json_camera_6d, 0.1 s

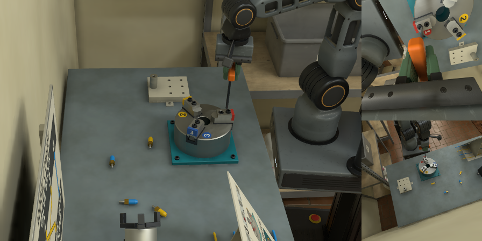R 136 -129 1628, -5 78 62, -100 -7 2, 17. Base. Camera 1162, 5 -78 -63
{"arm": {"position": [0.136, -0.129, 1.628], "rotation": [-0.059, 0.621, -0.781, -0.997, -0.075, 0.016], "gripper": 0.017}, "base": [0.000, 0.000, 0.000]}

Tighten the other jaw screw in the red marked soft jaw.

{"arm": {"position": [0.138, -0.128, 1.630], "rotation": [0.439, 0.576, -0.689, -0.897, 0.242, -0.370], "gripper": 0.000}, "base": [0.000, 0.000, 0.000]}
